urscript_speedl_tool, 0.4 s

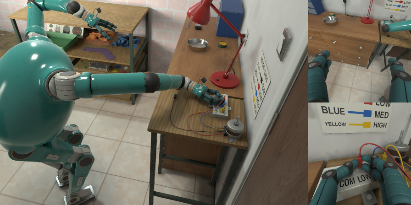R 361 750 933, 86 10 -50, -50 -6 -86, 6, tips 0 -11 144, 12 12 146, -12 11 146. L -231 579 1315, 83 55 -7, -7 -3 -100, 126, tips 0 75 145, 12 -74 147, -12 -74 147. Base. Camera 797, 2 64 77, 100 -3 0

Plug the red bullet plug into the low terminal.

speedl(in_tool([0.007, 0.000, 0.001, 0.00, 0.00, 0.00]), a=5) # right
rq_move(245) # right
set_thumb([0.000, -0.061, 0.033]) # right
set_index([0.000, 0.051, 0.025]) # right
set_middle([0.000, 0.054, 0.026]) # right
speedl(in_tool([0.000, 0.000, 0.000, 0.00, 0.00, 0.00]), a=5) # left
rq_move(0) # left
set_thumb([0.000, 0.000, 0.000]) # left
set_index([0.000, 0.000, 0.000]) # left
set_middle([0.000, 0.000, 0.000]) # left
set_base([0.000, 0.000, 0.000])
